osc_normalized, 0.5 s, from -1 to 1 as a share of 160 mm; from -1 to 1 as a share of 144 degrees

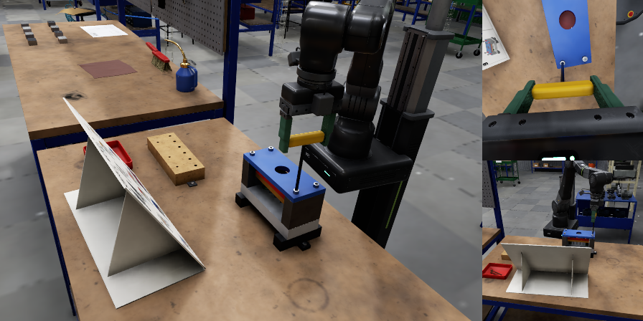R 489 361 272, 0 0 -100, -100 -4 0, 84. Base. Camera 881 934 624, -35 -79 -51, -93 37 6

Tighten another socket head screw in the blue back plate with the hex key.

[-0.005, -0.073, 0.126, 0.001, 0.000, 0.169, -0.27, 0.000, 0.000, 0.000]
